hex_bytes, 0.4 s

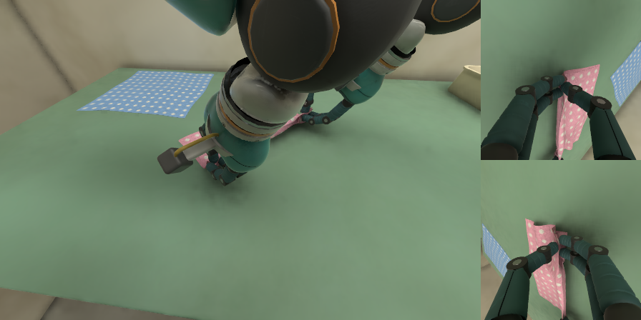R 158 208 353, -32 86 41, 53 52 -67, 0, tips 0 -11 145, 12 5 146, -12 4 147. L -39 208 199, -31 86 41, -52 -52 68, 0, tips 0 8 146, 12 -2 146, -12 -3 147. Base. Head 7 46. Camera 242, 0 72 70, 100 0 0

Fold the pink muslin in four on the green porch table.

7FC8C87D4800800800FEC8008008008008008008008008007FA7407D2800800800FFF800800800800800800800800800800800800800800
